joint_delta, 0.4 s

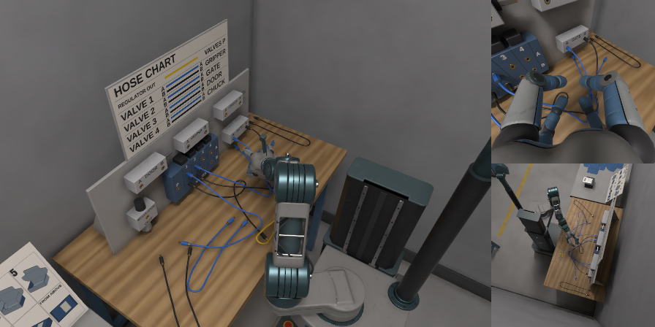R joints 53 97 14 122 -16 -11 121, -250 -475 195, -55 -63 -54, -28 75 -60, 39, tips 0 -29 158, 29 0 157, 0 29 158, -29 0 158. Torso joints 579. Base. Camera 645 41 1146, -62 -39 -69, -54 84 1

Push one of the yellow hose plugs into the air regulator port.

R534496508484617504598499t500500500i500500500m500500500r500500500 B500500500
